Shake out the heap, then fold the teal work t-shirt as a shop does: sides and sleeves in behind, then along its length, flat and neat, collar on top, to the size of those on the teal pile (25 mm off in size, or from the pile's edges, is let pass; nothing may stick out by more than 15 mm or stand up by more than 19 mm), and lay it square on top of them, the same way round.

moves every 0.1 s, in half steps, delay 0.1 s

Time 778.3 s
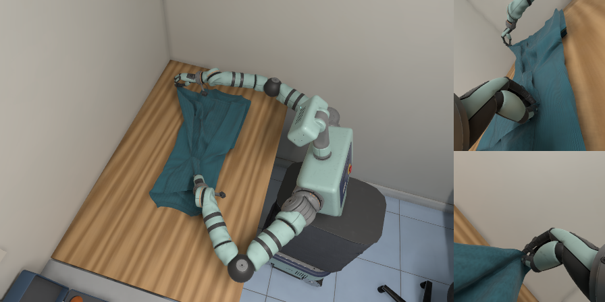C556 R457783541443581514420442512000t514537602i519547605m503546604e575769531 L490811417493598519533521408001t514464601i517452603m503449603e532774321

Lm500503500
L504496498498500501500t501491497i500508498m501503500
L503494497t501490496i500509497
L503494497497500499500t501489496i500510497m500504499
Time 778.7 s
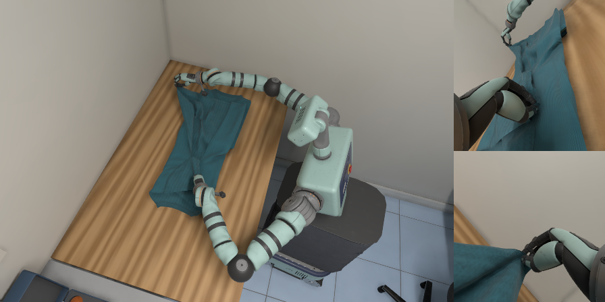C556 R457783541443581514420442512000t514537602i519547605m503546604e575769531 L490811416493598519533520408000t514465602i518452604m504451604e532774321

Lt501488495
L504494498i499510496m500504499
Lt501487495i498511496
L504496498498500501500
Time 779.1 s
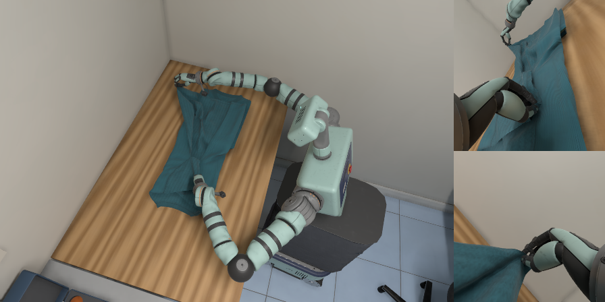C556 R457783541443581514420442512000t514537602i519547605m503546604e575769531 L490810416494598518533519408000t514465602i518453604m504453604e532773321

L503496497497500499500m500503499
L503494497t501486494i500512495m500504499
hold
hold
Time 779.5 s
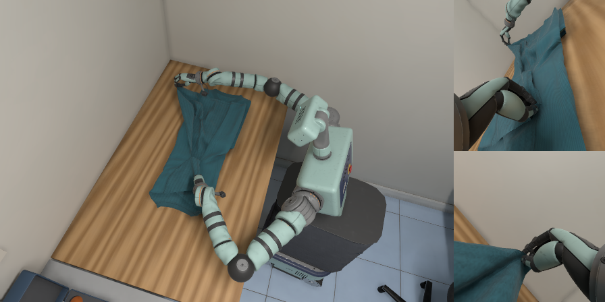C556 R457783541443581514420442512000t514537602i519547605m503546604e575769531 L491810415494598517533518407000t514465603i518453605m504453604e532773320

hold
Lm500504498
hold
Lt501485494
hold
Li499513495
hold
L502494499
L502488499
L500480500
L498476501m500505498
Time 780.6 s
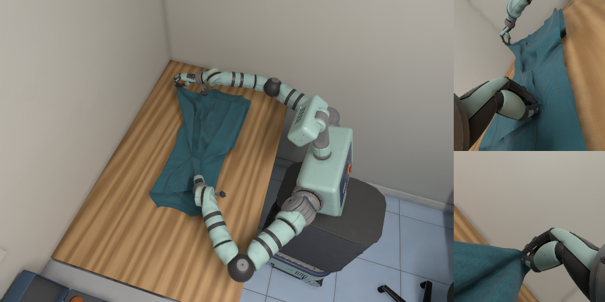C556 R457783541443581514420442512000t514537602i519547605m503546604e575769531 L490809415494598517533518407000t514465603i519453605m503453604e532772321

L496478502
L497478503
L498478501t501484493
L498476501
